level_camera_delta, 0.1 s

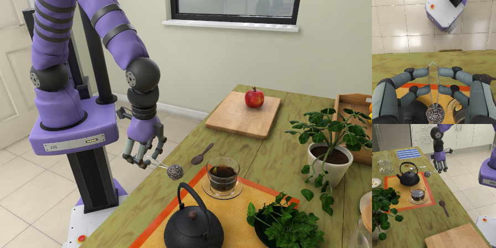R -129 439 558, -10 99 5, 50 0 87, 16, tips 18 -17 130, 18 15 130, -18 15 130, -18 -15 130. Camera 553, -2 51 86, 100 4 0

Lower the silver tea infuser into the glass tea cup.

R543475513507500512485t500505498i500492496m500493496r500508496
